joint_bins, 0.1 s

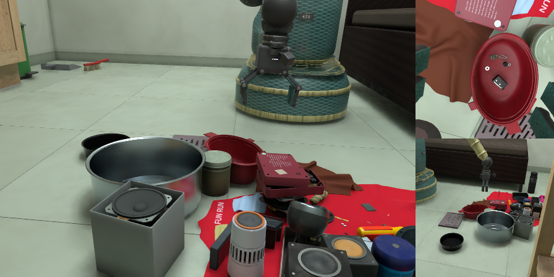R joints 124 -8 -3 86 8 -38 -8, 843 -179 235, 0 -3 -100, 11 -99 3, 112. Torso joints 19. Camera 1698 -249 449, -93 -9 -35, -11 99 2

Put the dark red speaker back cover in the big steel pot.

119 127 128 114 126 122 128 255 128
